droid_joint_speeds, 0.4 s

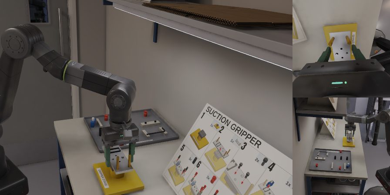R joints 56 37 65 0 77 -123, 323 -501 87, 0 0 -100, -92 38 0, 69. Torso joints 333. Base. Camera -212 -1095 644, 68 63 -38, 69 -72 6

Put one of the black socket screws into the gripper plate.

[-0.01, -0.04, -0.07, 0.00, 0.11, 0.01, 0.37, 0.000, 0.000, 0.000, 0.000]
